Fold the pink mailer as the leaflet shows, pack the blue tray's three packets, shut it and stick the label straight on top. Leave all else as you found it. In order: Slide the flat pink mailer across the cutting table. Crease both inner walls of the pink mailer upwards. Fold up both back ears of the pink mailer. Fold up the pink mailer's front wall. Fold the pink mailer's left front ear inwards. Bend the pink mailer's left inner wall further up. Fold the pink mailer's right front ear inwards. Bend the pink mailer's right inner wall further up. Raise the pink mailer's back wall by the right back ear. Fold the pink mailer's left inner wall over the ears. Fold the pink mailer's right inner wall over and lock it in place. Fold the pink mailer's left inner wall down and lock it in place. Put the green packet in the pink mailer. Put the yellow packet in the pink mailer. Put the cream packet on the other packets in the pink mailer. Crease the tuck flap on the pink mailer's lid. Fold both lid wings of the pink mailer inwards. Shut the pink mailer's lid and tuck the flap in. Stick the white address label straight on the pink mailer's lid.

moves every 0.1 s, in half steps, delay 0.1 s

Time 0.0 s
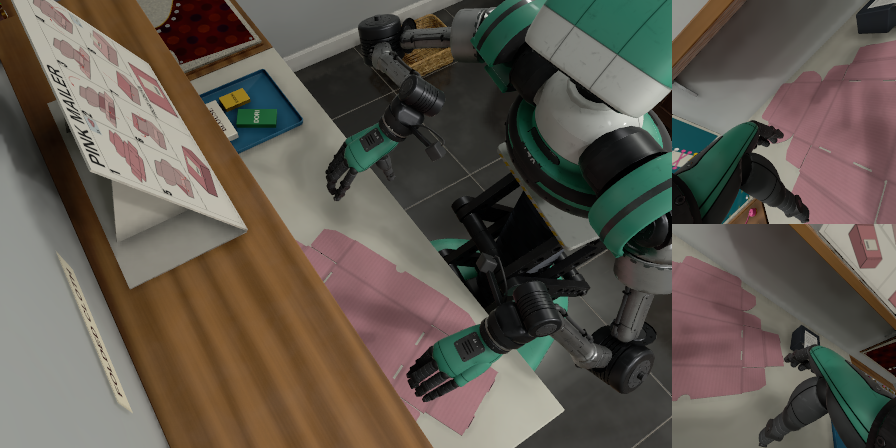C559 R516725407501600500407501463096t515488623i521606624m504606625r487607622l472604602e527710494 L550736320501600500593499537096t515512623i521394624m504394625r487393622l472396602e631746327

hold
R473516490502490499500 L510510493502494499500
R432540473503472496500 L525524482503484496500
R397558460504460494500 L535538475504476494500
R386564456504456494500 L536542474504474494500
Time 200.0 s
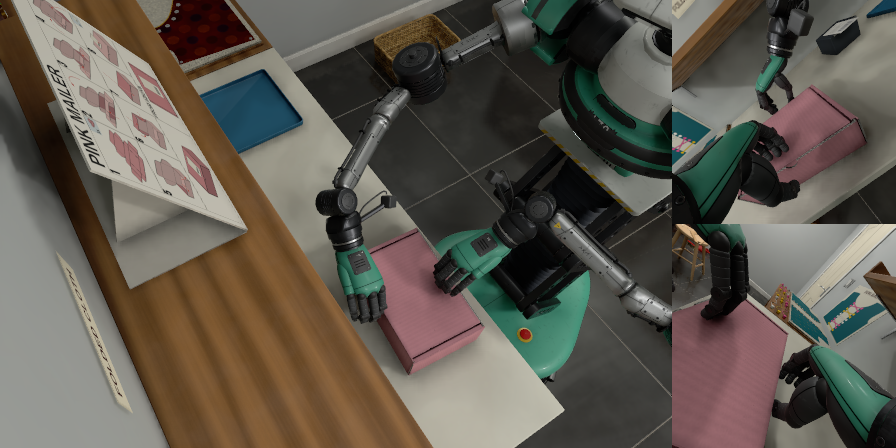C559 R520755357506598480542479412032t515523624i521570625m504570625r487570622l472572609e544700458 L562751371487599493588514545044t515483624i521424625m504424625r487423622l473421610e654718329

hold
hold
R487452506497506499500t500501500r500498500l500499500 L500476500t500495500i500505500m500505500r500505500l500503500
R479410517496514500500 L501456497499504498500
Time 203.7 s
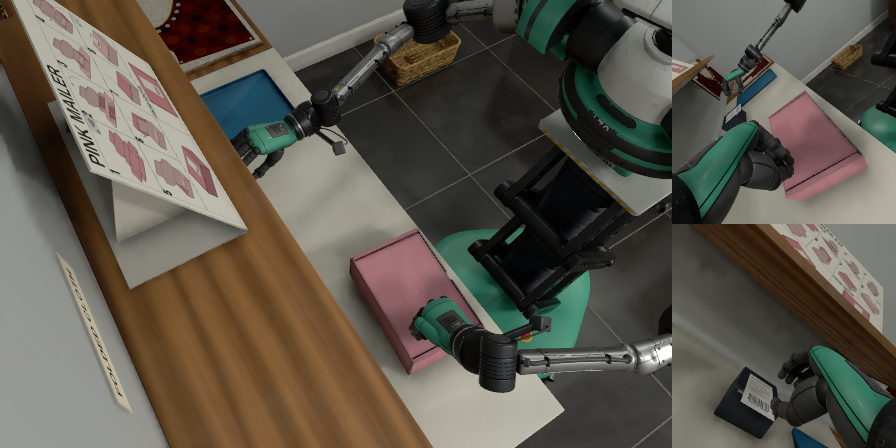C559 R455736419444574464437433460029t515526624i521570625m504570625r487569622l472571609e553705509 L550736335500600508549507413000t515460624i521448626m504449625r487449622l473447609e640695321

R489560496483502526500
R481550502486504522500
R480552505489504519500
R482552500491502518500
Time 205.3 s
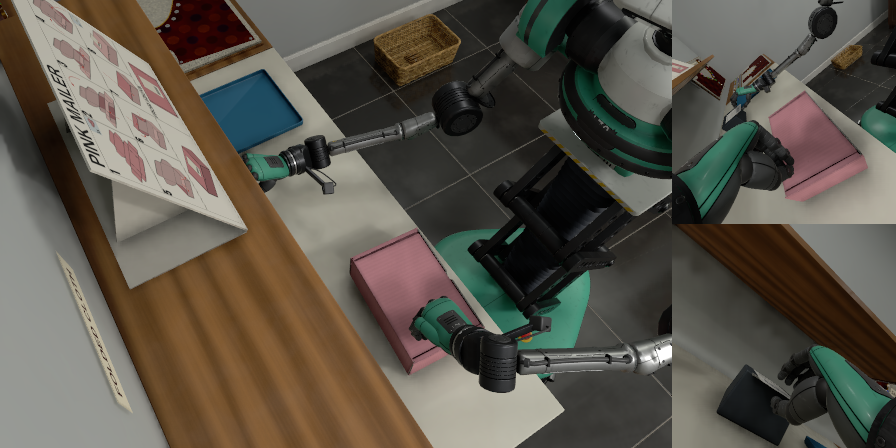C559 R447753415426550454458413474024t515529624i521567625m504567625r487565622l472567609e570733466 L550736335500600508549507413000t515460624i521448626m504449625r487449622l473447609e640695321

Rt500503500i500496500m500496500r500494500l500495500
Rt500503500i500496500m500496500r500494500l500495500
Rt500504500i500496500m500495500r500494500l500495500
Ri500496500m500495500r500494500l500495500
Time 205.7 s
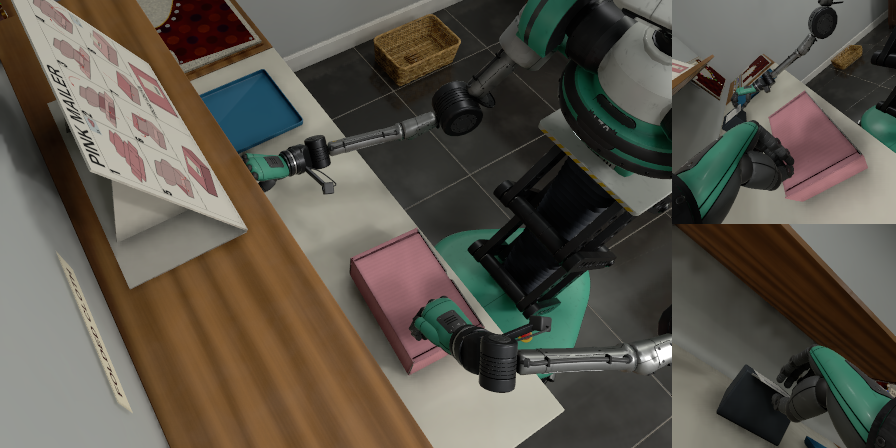C559 R447753415426550454458413474015t515532624i521562625m504562625r487557622l472561609e570733466 L550736335500600508549507413000t515460624i521448626m504449625r487449622l473447609e640695321

Rt500504500i500496500m500495500r500494500l500495500
Rt500504500i500495500m500495500l500495500
Rt500504500i500495500m500495500l500496500
Rt499504500i500495500m500495500
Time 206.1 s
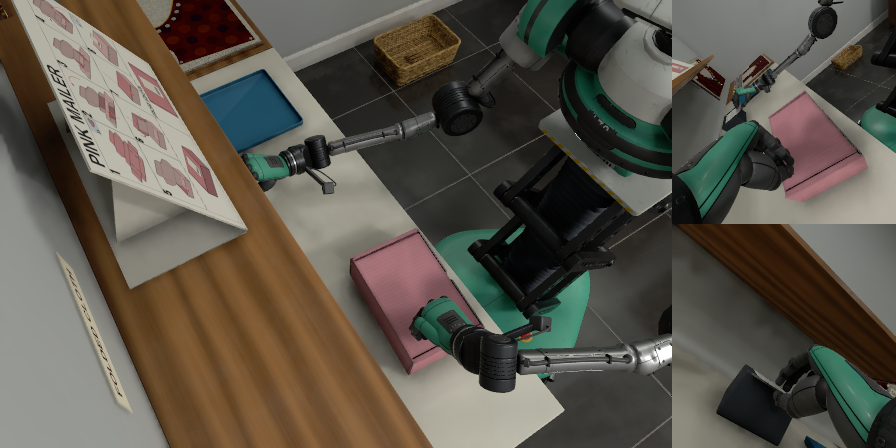C559 R447753415426550454458413474004t516537624i521557625m504556625r487551622l472555609e570733466 L550736335500600508549507413000t515460624i521448626m504449625r487449622l473447609e640695321

Rt499500500i500495500m500496500
Rt500502499i500499499m500500499r500498499l500498500
Rt501507498i500499499m500499499l500498500
Rt501512496i500498498m500499499r501498499
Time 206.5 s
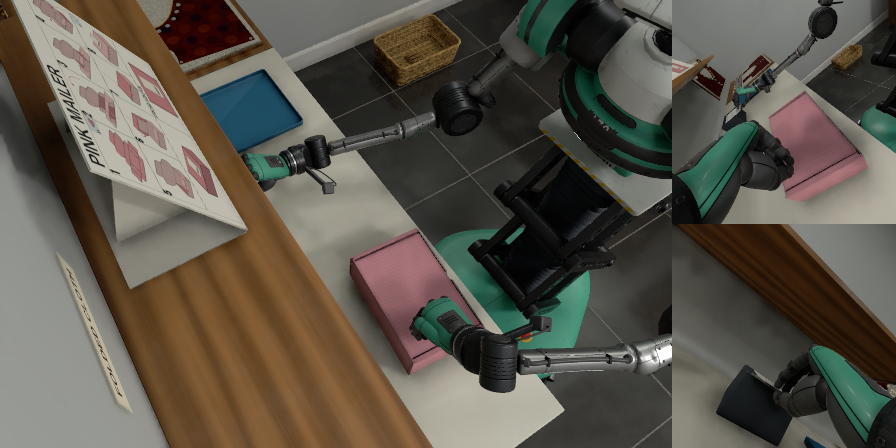C559 R447753415426550454458413473001t515537625i521553625m504553625r487551622l472552609e570733466 L550736335500600508549507413000t515460624i521448626m504449625r487449622l473447609e640695321

Rt501512496i500496499m500497499
Ri500495498r501497499
hold
Rl500499500
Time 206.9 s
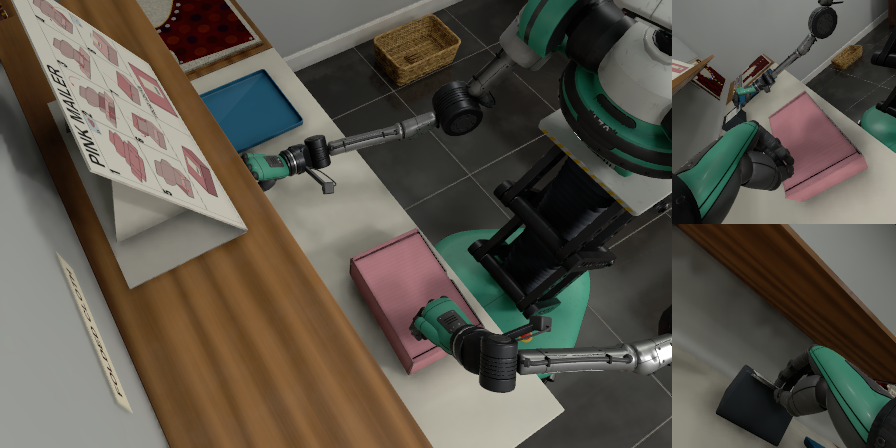C559 R447752415426550455458413473000t516540624i521553625m504553625r488551622l472551609e570733466 L550736335500600508549507413000t515460624i521448626m504449625r487449622l473447609e640695321

hold
Ri499496499m500497498
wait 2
R500496500
R500484500
R499470498
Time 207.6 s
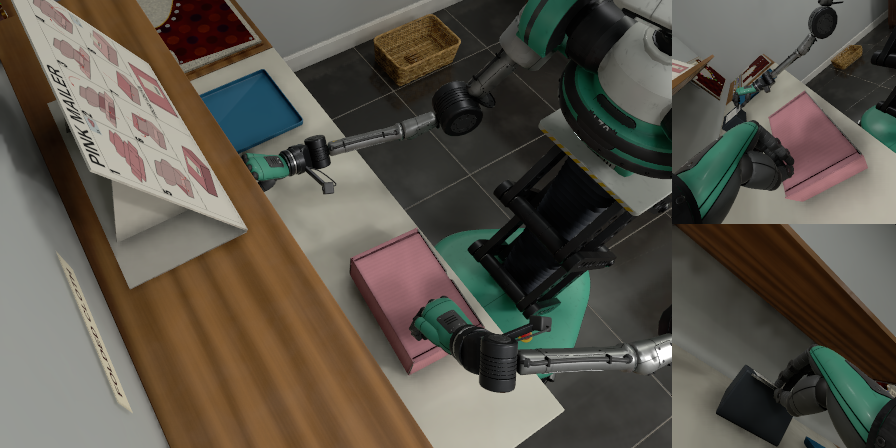C559 R447752415426550454458413474000t515540624i521553625m504553625r488551622l472550609e570733466 L550736335500600508549507413000t515460624i521448626m504449625r487449622l473447609e640695321

R497462499
R496460497
R494458496
R491454491
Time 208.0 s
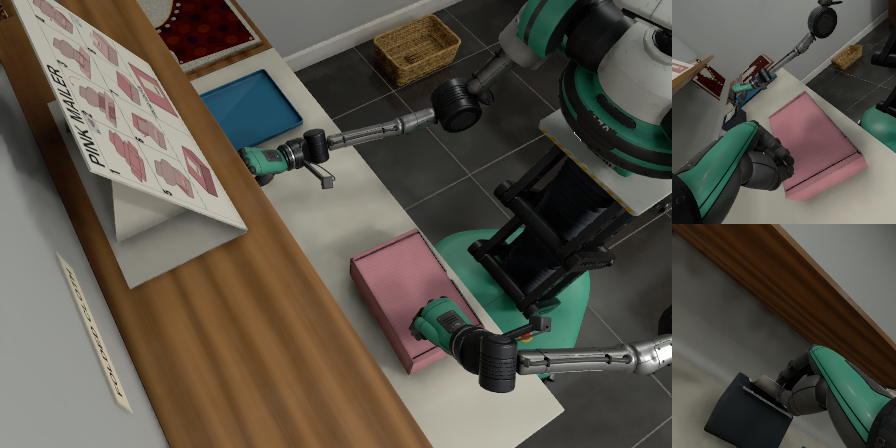C559 R446746415426550455457413474000t515541623i521553625m504553625r488548621l472550609e570733469 L550736335500600508549507413000t515460624i521448626m504449625r487449622l473447609e640695321

R487448491
R484442490
R485432492500498500500
R488436493
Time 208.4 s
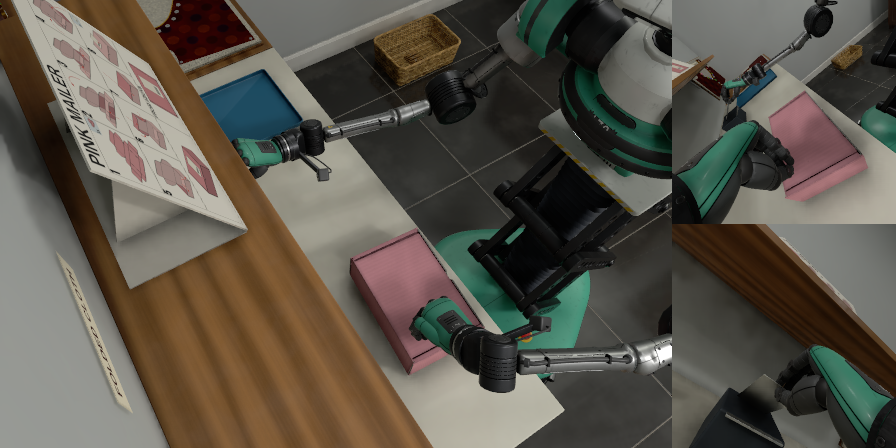C559 R444736413426550455457413474000t515542623i521553625m504553625r488548621l472550609e566731474 L550736335500600508549507413000t515460624i521448626m504449625r487449622l473447609e640695321

R494460496
hold
hold
hold
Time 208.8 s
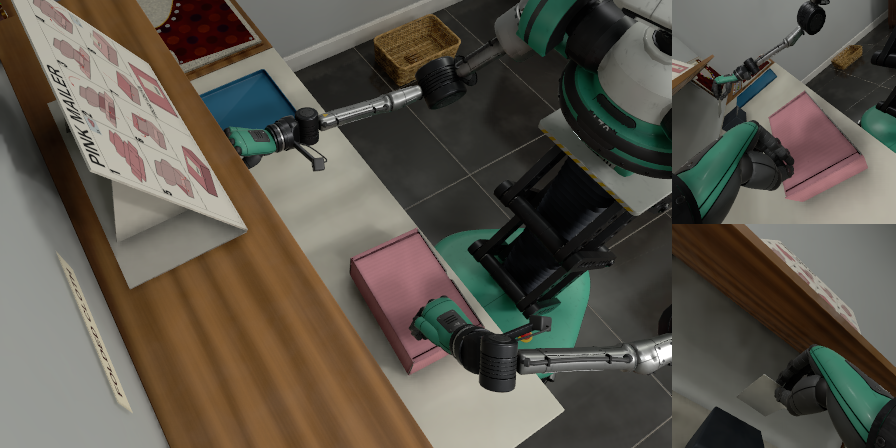C559 R442728412427550454458414473000t515542623i521553625m504553625r488548621l472550609e561727480 L550736335500600508549507413000t515460624i521448626m504449625r487449622l473447609e640695321

R550500485500502500500 L488504521
R602500472t501507498i500495498m500497499e543526568 L478508537500498500500
R633504464e551526580 L483506535
R631500464498502501500e550520563
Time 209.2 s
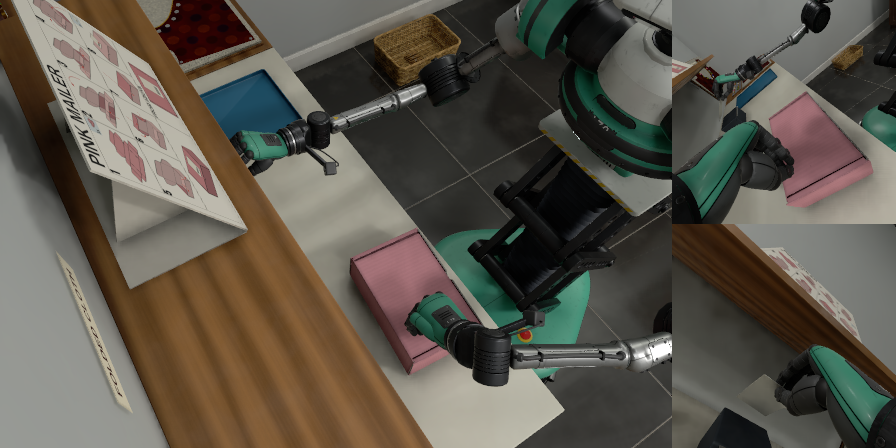C559 R451728409426550455457414473000t515542623i521553625m504553625r488548621l472550609e565729486 L547737338500600508549507413000t515460624i521448626m504449625r487449622l473447609e638696322

R632502460e552522544
R632502460500502500500 L499500498
R630502461
R629500464500502500500
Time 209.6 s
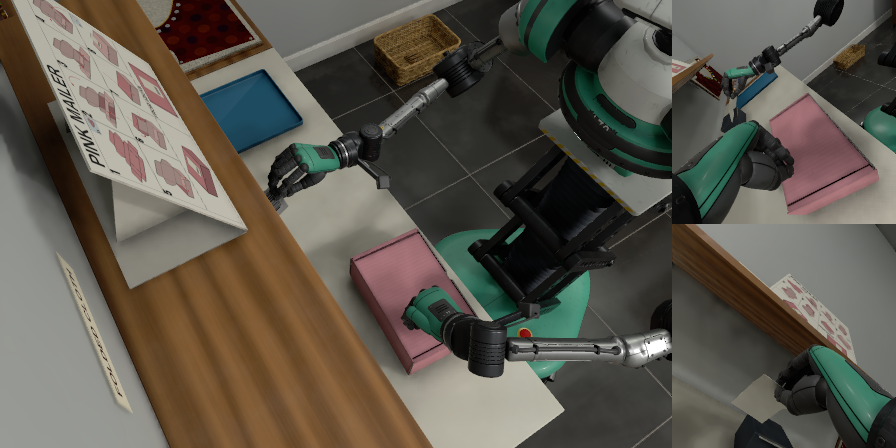C559 R478728402426550456457413475000t516541624i521553625m504553625r488548621l472550609e576734496 L547737340500600508550507414000t515460624i521448626m504449625r487449622l473447609e637696323

R630500465
R631502463500502500500e566526495
R629502464e566522491
R629502464500502500500e568520485
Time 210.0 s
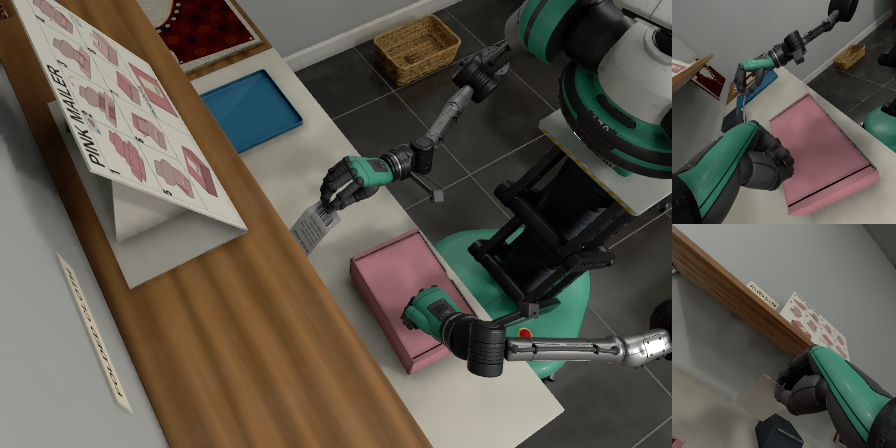C559 R504728395425550457457413475000t516541624i521553625m504553625r488548621l472550609e589739497 L546737340500600508550507414000t515460624i521448626m504449625r487449622l473447609e637696323

R629500464501504502500e571518482
R627502460
R618510446500502500500
R604518431e532512452
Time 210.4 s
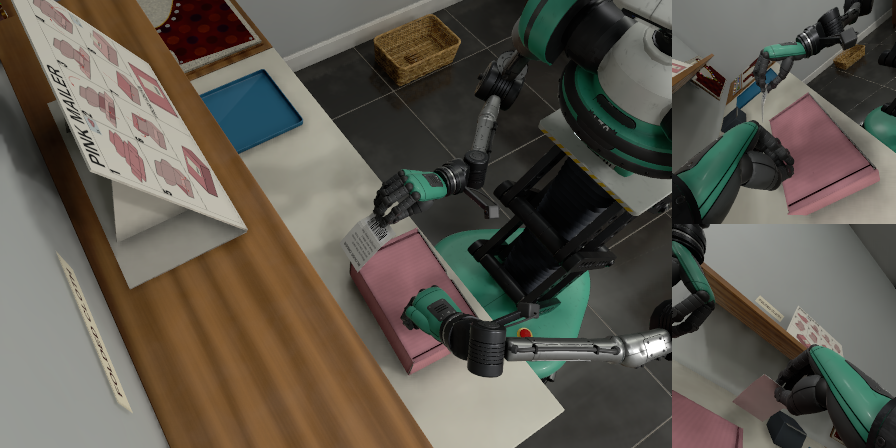C559 R529728387424550458457413476000t516541624i521553625m504553625r488548621l472550609e603743493 L546737340500600508550507414000t515460624i521448626m504449625r487449622l473447609e637696323

R580526420e483508446
R552532422t500507498i499494498m501496499e450502446
R529542453e460500468
R518548487e485498496 L500500500
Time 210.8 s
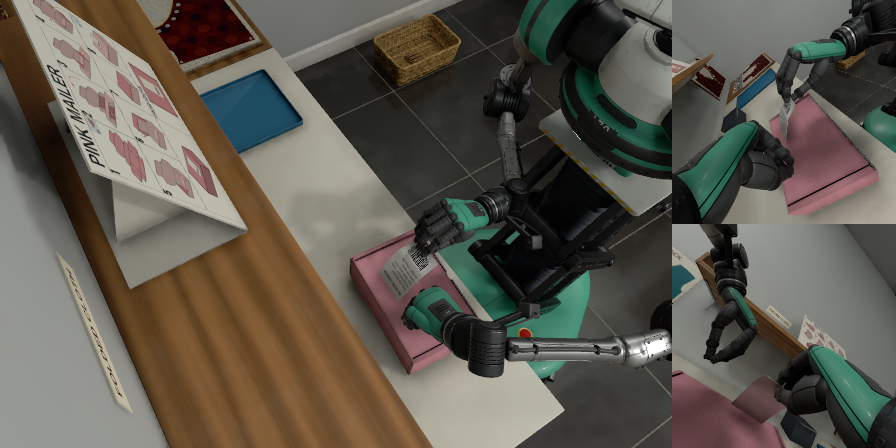C559 R547733373424550459456413476000t515541624i521553625m504553625r488548621l472550609e603745483 L546737340500600508550507414000t515460624i521448626m504449625r487449622l473447609e637696323

R517552508e500500513
R517550512t500509497i500493498m500496498l500499500 L498500510
R515546508 L480510547
R512538506 L463520590e469508523
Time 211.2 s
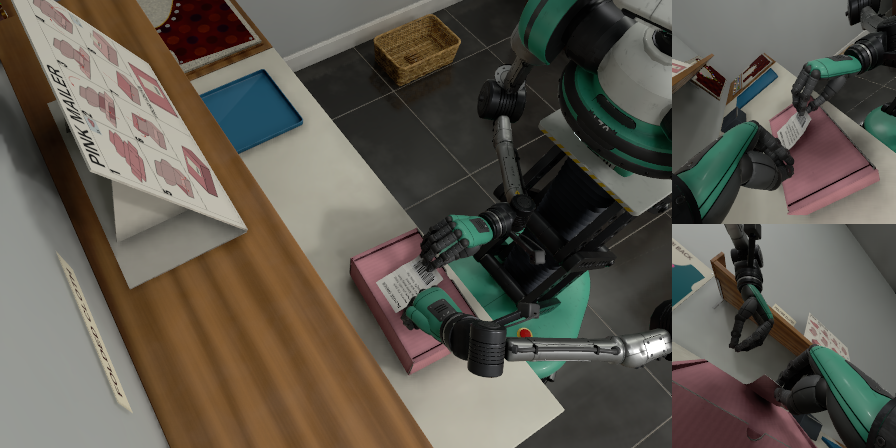C559 R550743372424550459456413476000t515541624i521553625m505552625r488548621l472550609e601745484 L546737341500600508550507414000t515460624i521448626m504449625r487449622l473447609e637696323

R506524504 L453526620e456512534
L453528615e455512537
L470540576
L487546528
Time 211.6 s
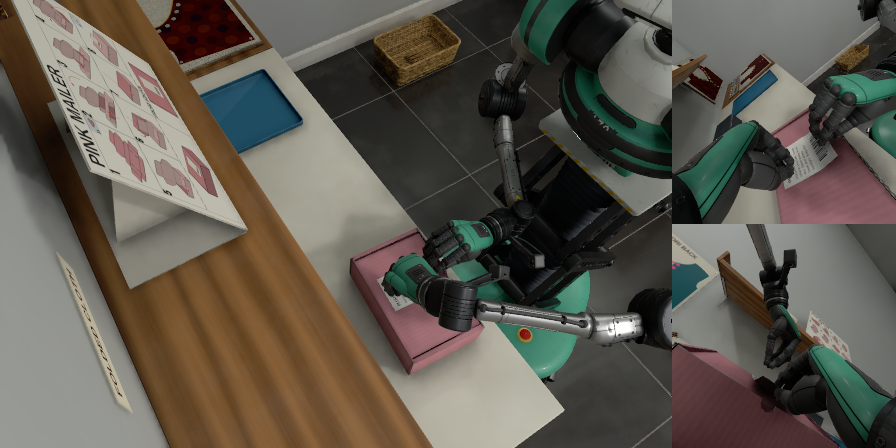C559 R552748373424550458456413476000t515541624i521552626m504552625r488549621l472549609e602744485 L538742361500600508550507414000t515460624i521448626m504449625r487449622l473447609e629698329

L501544502
L501534497
L502520499
hold
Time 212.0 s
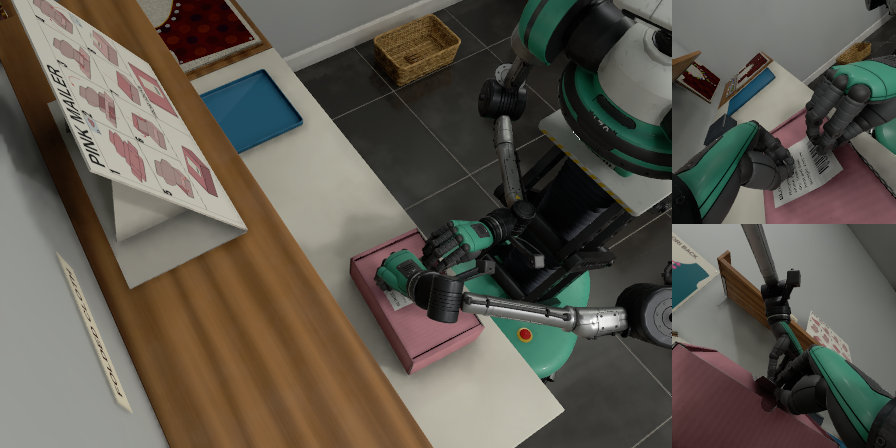C559 R552748373424550459456413476000t515540624i521552625m504551625r488549621l472549609e602744485 L536750364500600508550507414000t516459624i521448626m504449625r487449622l473447609e628702332

hold
hold
R501494502t500505498i499497498m500499499
R501490502t501500500i500500501m500499500r500499500
R501488502t500499500i500501500m500501500r500501500l500501500
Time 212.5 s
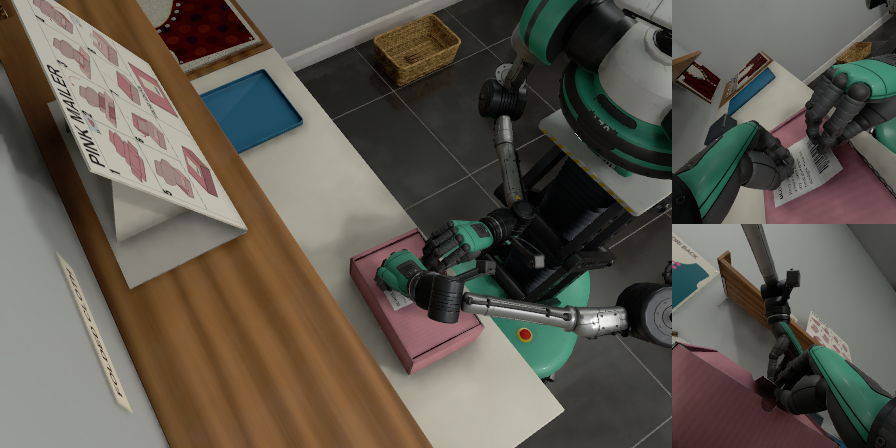C559 R552748373424550459456413476000t515540624i521552625m504551625r488549622l472549609e601744485 L536750364499600508550507414000t516459624i521448626m504449625r487449622l473447609e628702332

R501486502t500499500i500502500m500502500r500502500l500502500
R501486502t500499499i500503499m500503500r500503500l500503500
R503486501t500499499m500504500r500504500l500504500
R503490501t499494499i500506498m500509500r500507499l500513500
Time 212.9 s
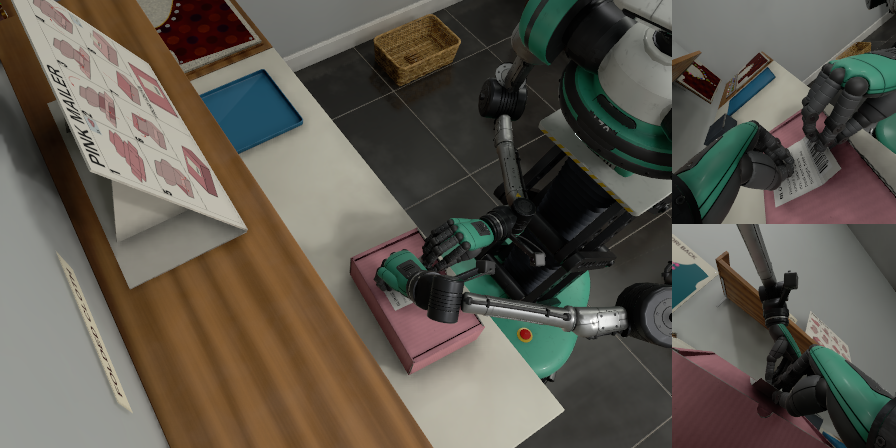C559 R552746373424550459456413476002t516535625i521552626m504553625r488551622l473551609e602744485 L536750364500600508550507414000t516458624i521448626m504449625r487449622l473447609e628702332

Rt499493498i500511500m500510500r500512500
R509494505t499494498r500511500l500507500
R518494509r500507501l500506500
R524494513
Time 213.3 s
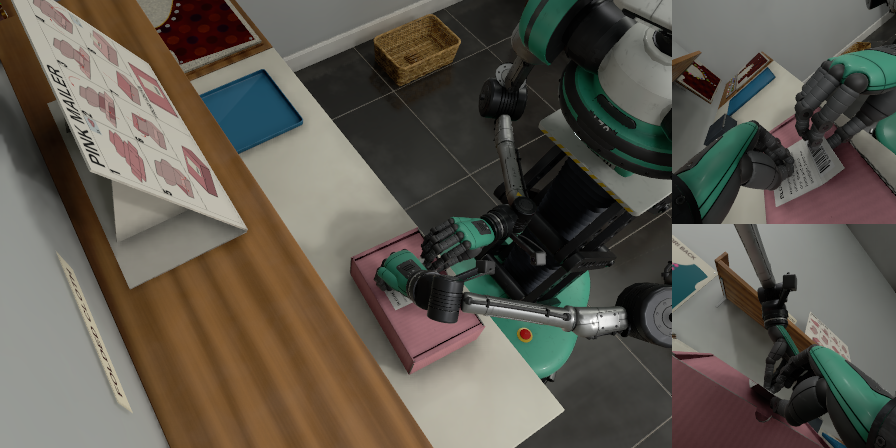C559 R552745373424550459456413476022t515526624i521563625m504563625r488563621l473563609e602745485 L536750364500600508550507414000t517458624i521447626m504450625r487449622l473447609e628702332

R524494513
R525494510t499503499
R527490510t499504500
R527478511
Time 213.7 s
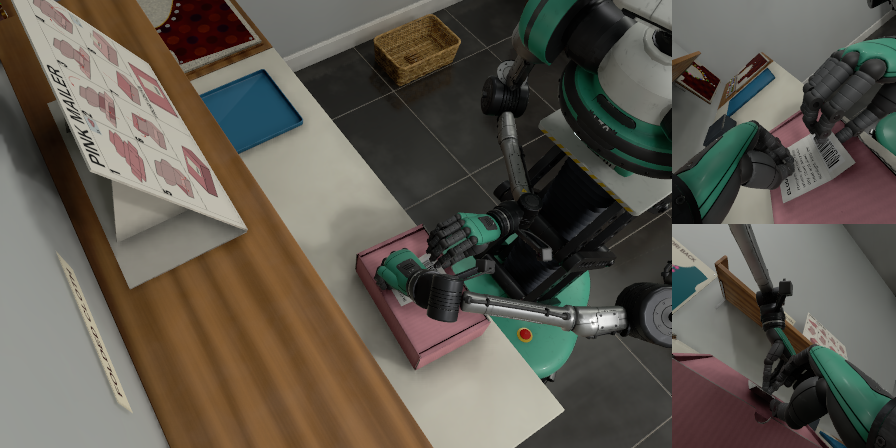C559 R556745375424550459457413476025t515524624i521564625m504564625r488565622l473567609e603744487 L536750365500600508550507414000t518457624i522446626m504451624r487449622l473447609e628702332

R514470516503500496500t500503501
R472456535511494481500
R429448556522486467500
R408444568524480462500e473482555
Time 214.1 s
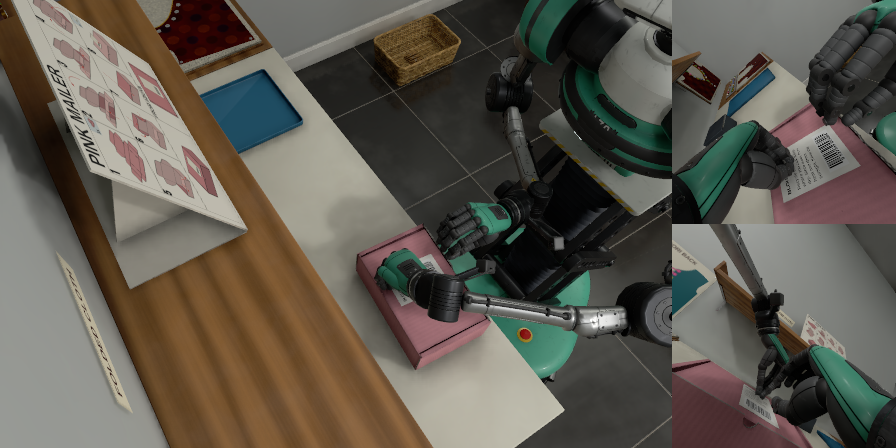C559 R558739379427555459452416473021t515528624i521564625m504564625r488565622l473568609e606744491 L536750365499600508550507414000t517457623i522446626m504450625r487449622l473447609e628702332

R410450567523480465500e441478548
R410462567524482467500e406466549
R405472569527482467500
R398480575528482467500
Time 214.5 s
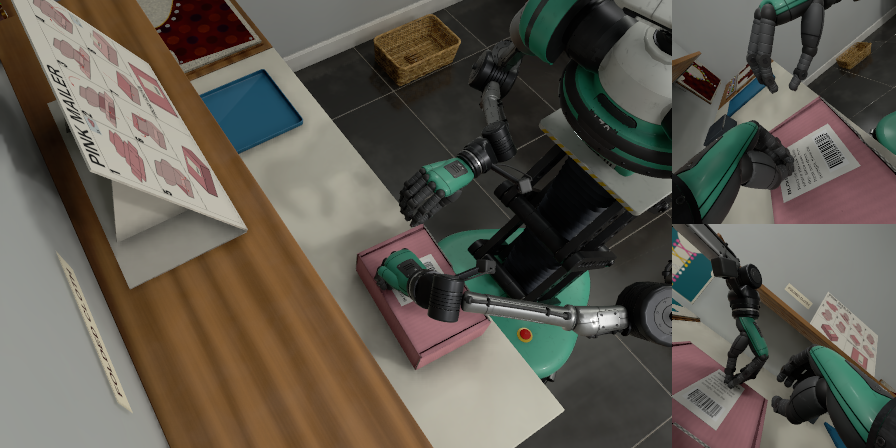C559 R540730393448577462439436453020t515529624i521564625m504564625r488565622l473568609e594739502 L536750365499600508550507414000t517457624i522446626m504451625r487449622l473447609e628702332

R397482577528482467500
R397484577529482468500
R398482575528482469500
R425486553519486475500
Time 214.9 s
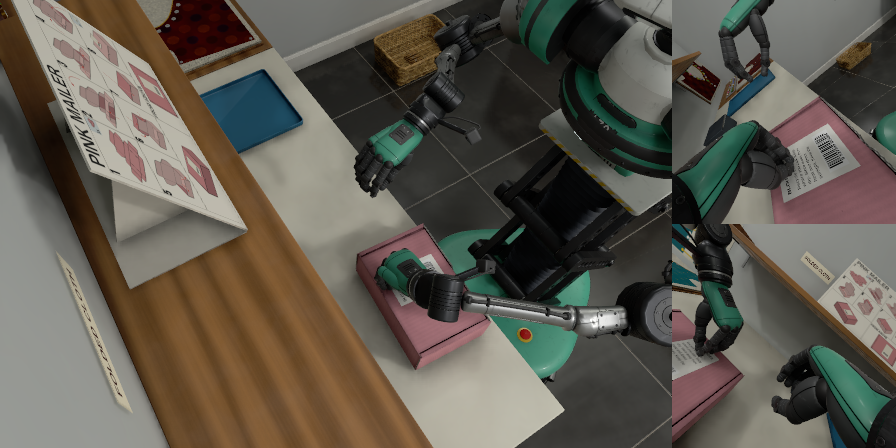C559 R521727409471592474435461435020t515529624i521564625m504564625r488565622l473568609e573723514 L536750365499600508550507414000t517457624i522447626m504451625r487449622l473447609e628702332

R465492523
R495500503
R501502497
hold
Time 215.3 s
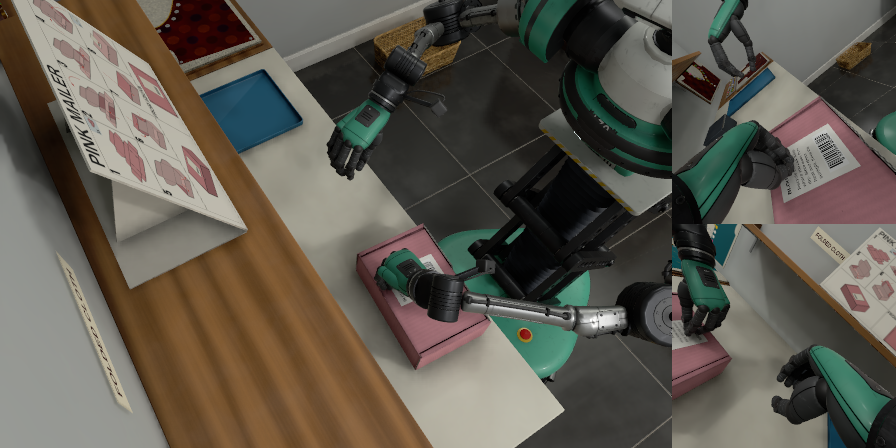C559 R512725417483597481436474428020t515529624i521564625m504564625r488565622l473568609e566715517 L536750365499600508550507414000t517457624i522447626m504451625r487449622l473447609e628702332

hold
hold
R498504496
hold
hold
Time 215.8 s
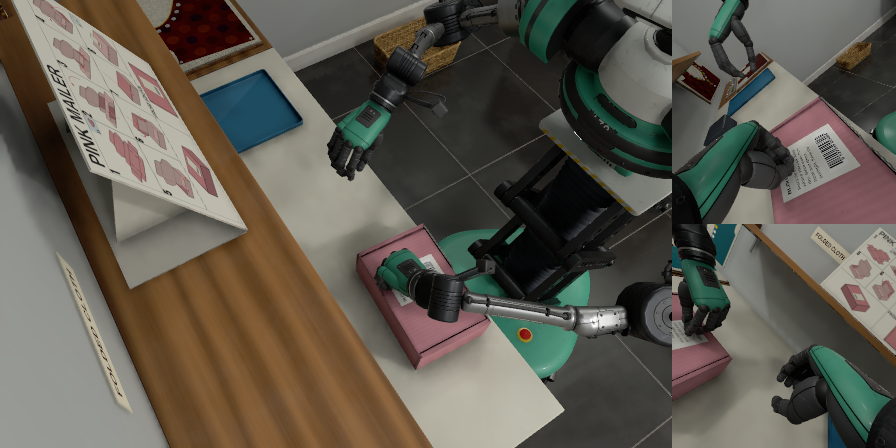C559 R512725416482597481436474428020t515529624i521564625m504564625r488565622l473568609e566715517 L536750365499600508550507414000t517457624i522447626m504451625r487449622l473447609e628702332

hold
L500496496
L506482499
L534480515
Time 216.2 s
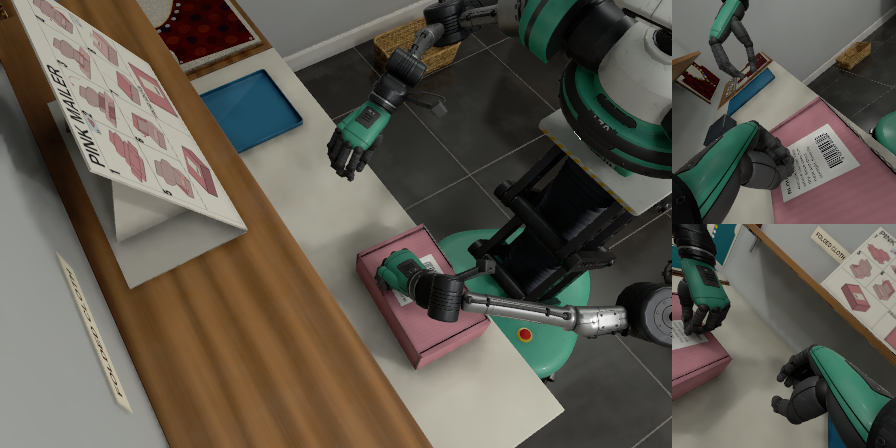C559 R512726416483597481436474428020t515529624i521564625m504564625r488565622l473568609e566715517 L536750365500600508550507414000t516458624i521447626m504450625r487449622l473447609e628702332

L563488530
L559514527
L531530514
L509528505
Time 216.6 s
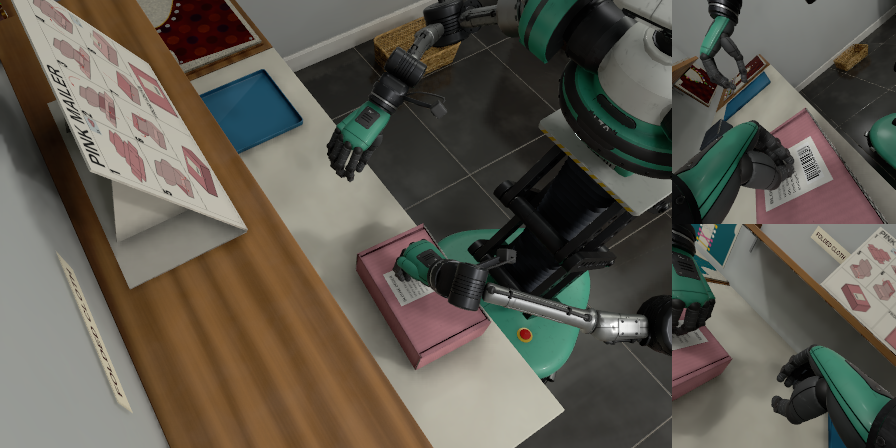C559 R512725416482597481436474428020t515529624i521564625m504564625r488565622l473568609e566715516 L546749369499600507550507414000t515459624i521448626m504450625r487449622l473447609e636703327

L498510501
L500496500
L504482503e503488492
L529482515
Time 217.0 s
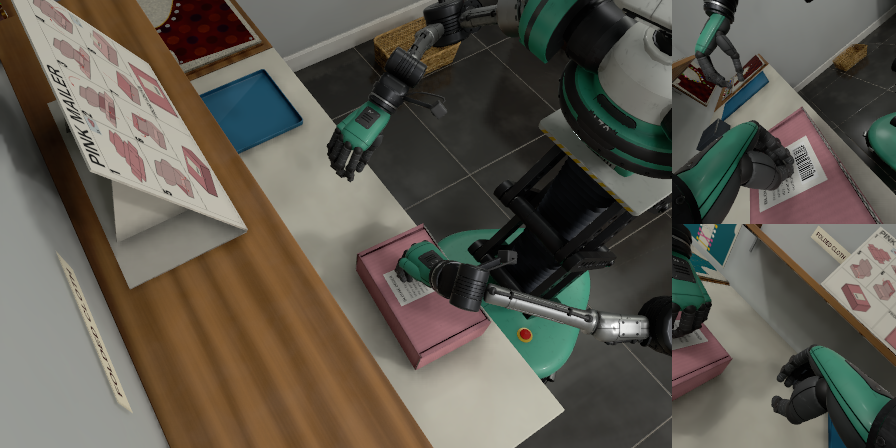C559 R511726416483597481436474428020t515529624i521564625m504564625r488565622l473568609e566715517 L546750369500600508550507414000t515459624i521448626m504450625r487449622l473447609e637704327

L552494526
L546518523
L520528510
L501524502
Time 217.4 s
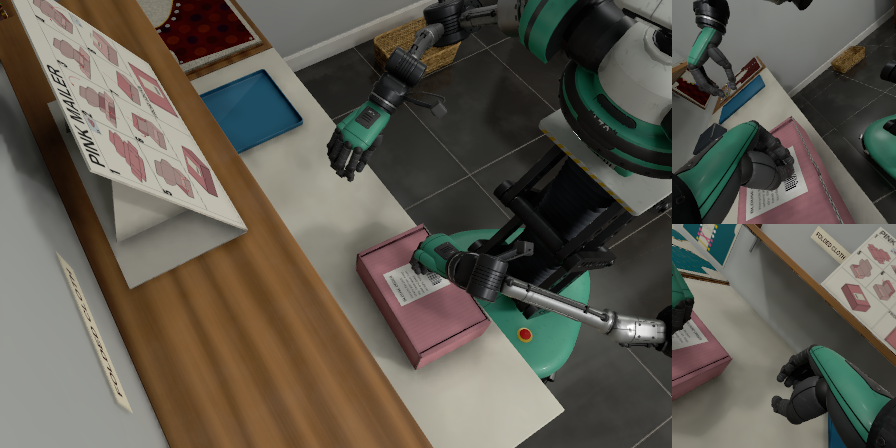C559 R512725416482597481436474428020t515529624i521564625m504564625r488565622l473568609e566715517 L554750373500600508550507414000t515459624i521448626m504450625r487449622l473447609e642704324

L497510499
L500496500
R497502499 L494480496
L465476481
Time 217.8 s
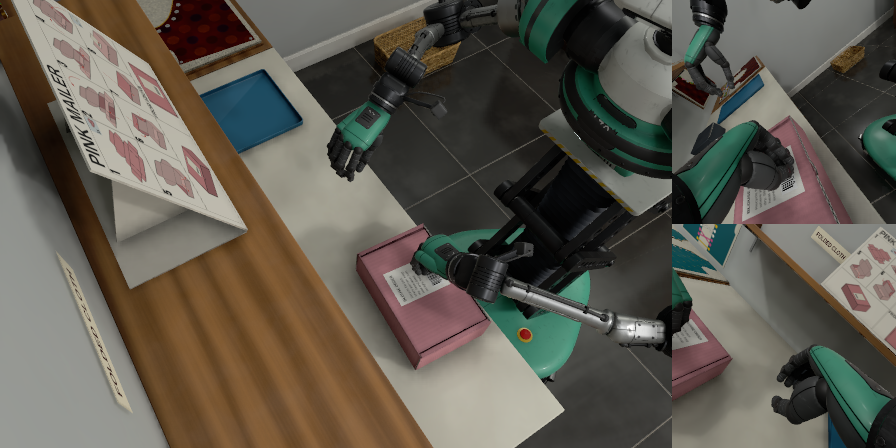C559 R512726416483597481436474428020t515529624i521564625m504564625r488565622l473568609e566715517 L554750373500600508550507414000t515459624i521448626m504450625r487449622l473447609e643705324

L434484467
L419494459
L419498459
L442514472
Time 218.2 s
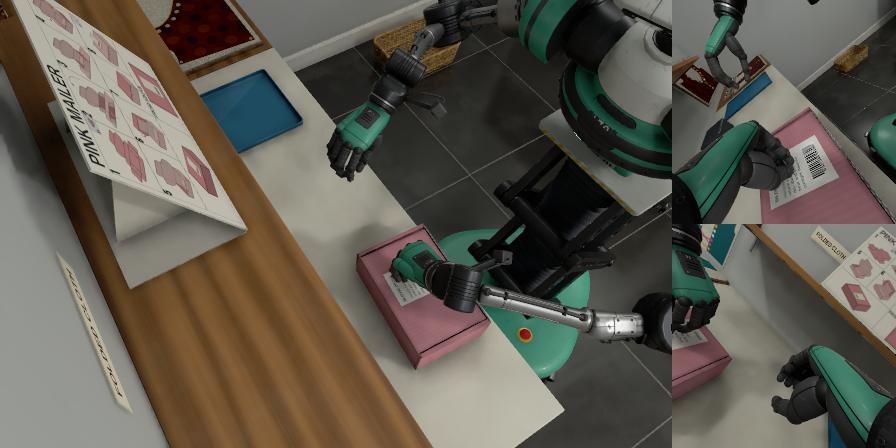C559 R511726416482597481436474428020t515529624i521564625m504564625r488565622l473568609e566715516 L541747367500600508550507414000t515459624i521448626m504450625r487449622l473447609e634703328

L472530487e475498518
L494526496
L500510496
L501496497
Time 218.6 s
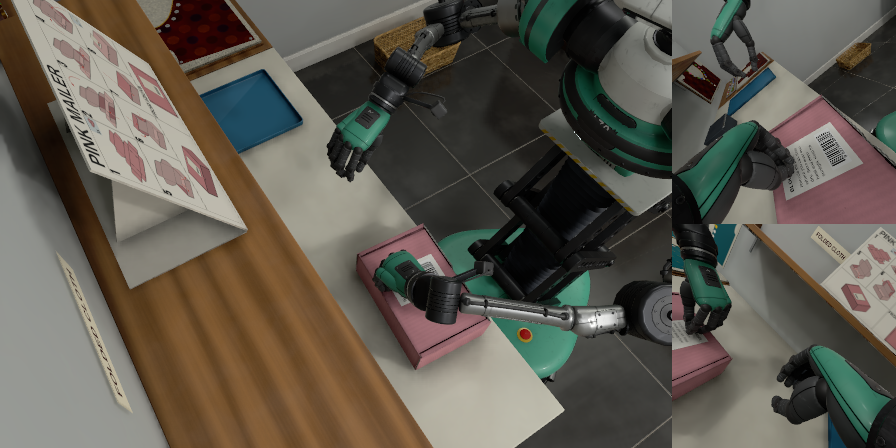C559 R512725416482597481436474428020t515529624i521564625m504564625r488565622l473568609e566715516 L536750364500600508550507414000t516458624i521448626m504450625r487449622l473447609e627701332

L499484498
L499482498
L502488499
L503496501
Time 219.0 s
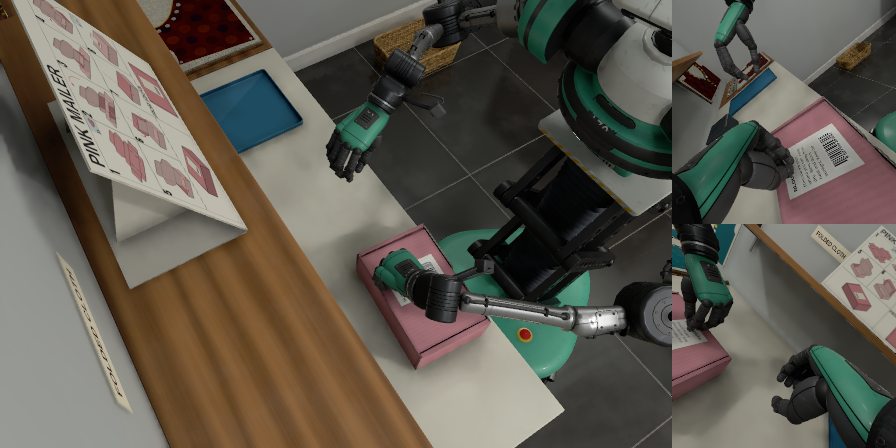C559 R511726416483597481435474428020t515529624i521564625m504564625r488565622l473568609e566715516 L535748364500600508550507414000t515459624i521448626m504450625r487449622l473447609e627701332

hold
hold
hold
Rt500497500i500503500m500503500r500503500l500503500 L509468487
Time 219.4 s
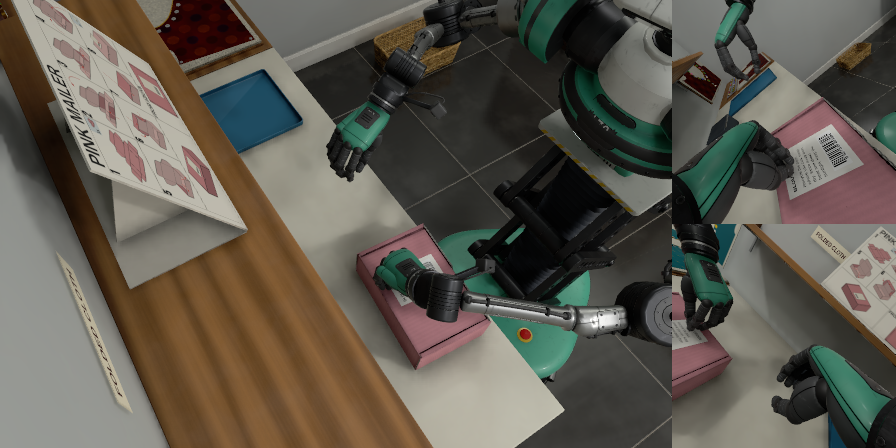C559 R511726416483597481436474428020t515529624i521564625m504564625r488565622l473568609e566715516 L536747364500600508550507414000t515459624i521448626m504450625r487449622l473447609e627700332

Rt500491500i500509500m500509500r500508500l500508500 L520440468501496502500t500506501i500495501m500493501r500493501l498493501
Rt500486500i500514500m500514500r500513500l500512500 L539436442502486504500t500518501i501482501m500481501r500483501l498485502
Rt500488500i500512500m500512500r500511500l500510500 L558456422503476505500t500526500i500474499m500477500r500473500l499474500e584488443
Rr500508500l500507500 L573468406504466505500t500521499i499479499m500479499r501481499l501479499
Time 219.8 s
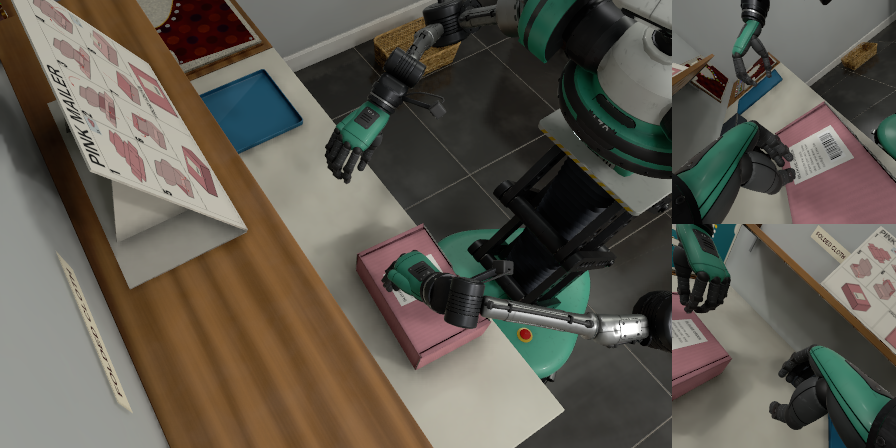C559 R511726416483597481436474428042t515518624i521576626m504576625r488576622l473578609e566715516 L541738356498600508555508417018t515470625i522437627m504437626r487437623l471436611e632698327

Rm500503500 L577470400505462506500i499488499m500487499
L577472397505462506500r500495499l501494499
L577472397505462506500
L578474399505462506500i500499500e618470478
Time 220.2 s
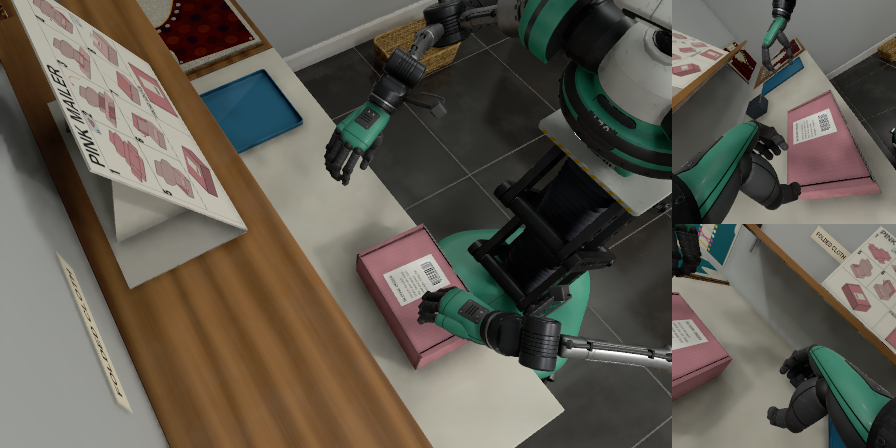C559 R511726416483597481436474428051t514514624i521580625m504580625r488581622l473582609e566715516 L556732336490599509574514434051t515486624i521420626m504420625r488421621l472418610e656696316

L578474399503462507500
L579472396503462507500
L574474403505464506500
L548482438504476503500
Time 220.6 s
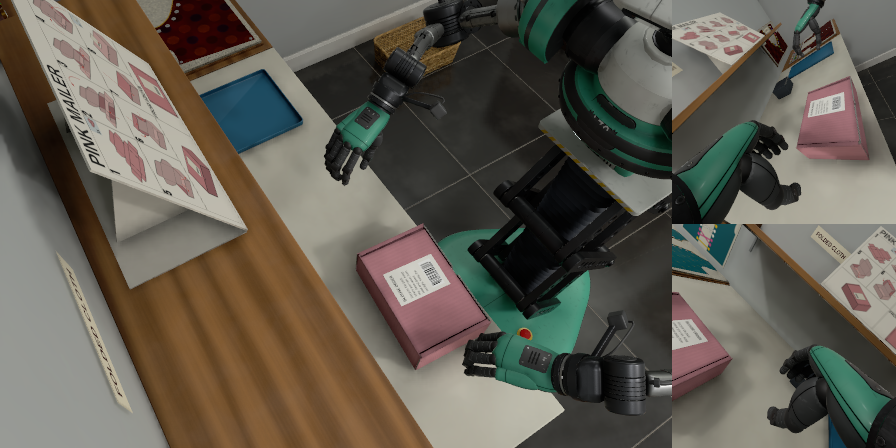C559 R511726416483597481436474428051t514514624i521580625m504580625r488581622l473582609e566715516 L571726315482598508588520457052t515487624i521420626m504420625r487420621l472417609e679690313

L518494476
hold
hold
hold
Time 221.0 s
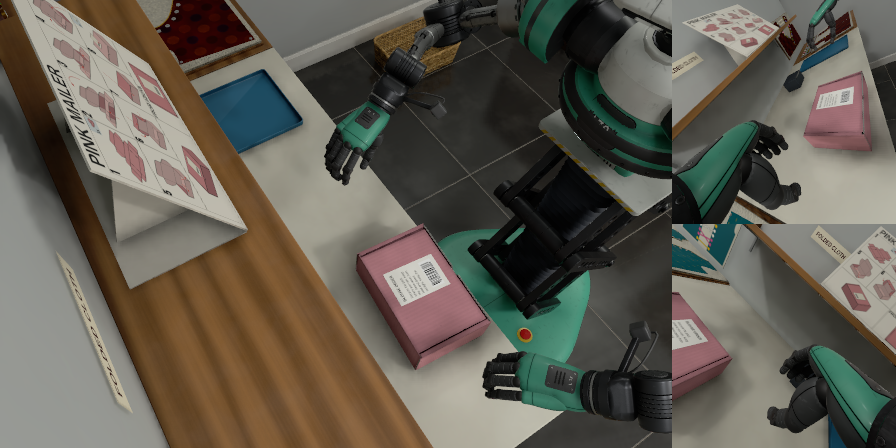C559 R511726416483597481435474428051t514514624i521580625m504580625r488581622l473582609e566715516 L575724310481598508591521463052t515487624i521420626m504420625r487420621l472417609e686686314

hold
hold
R504496503
hold
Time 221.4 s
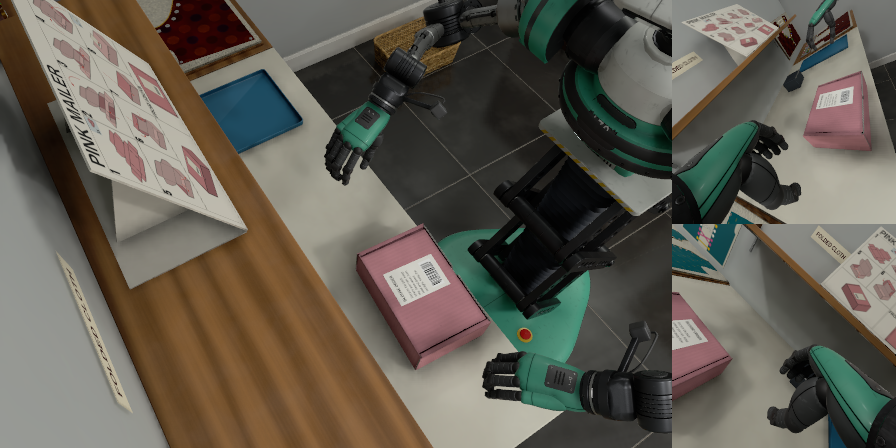C559 R512726416483597481436474428051t514514624i521580625m504580625r488581622l473582609e566715516 L575724310481598508591521463052t515487624i521420626m504420625r487420621l472417609e686687314

hold
hold
hold
hold
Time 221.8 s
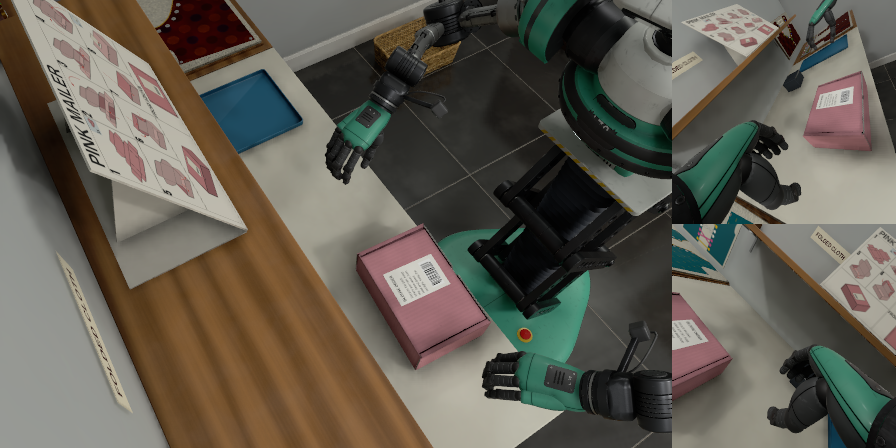C559 R512725416483597481436474428051t514514624i521580625m504580625r488581622l473582609e566715517 L575724310481598508591521463052t515487624i521420626m504420625r487420621l472417609e686687314

hold
hold
hold
hold
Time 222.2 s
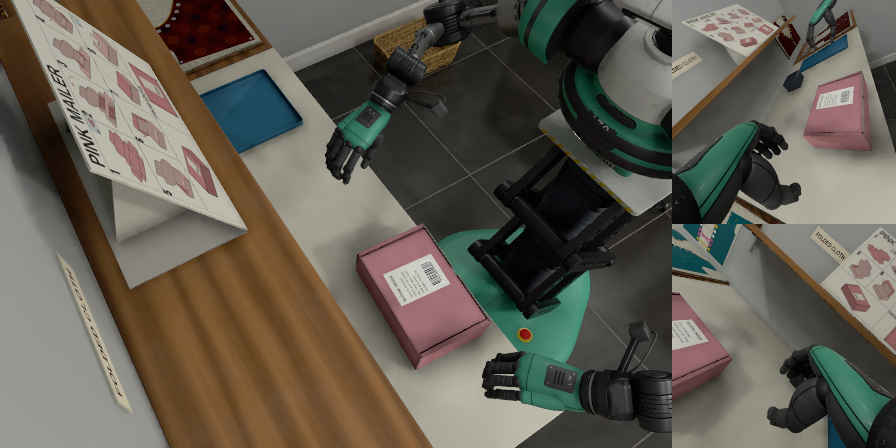C559 R512725416483597481436474428051t514514624i521580625m504580625r488581622l473582609e566715517 L575724310481598508591521463052t515487624i521420626m504420625r487420621l472417609e686687314

done
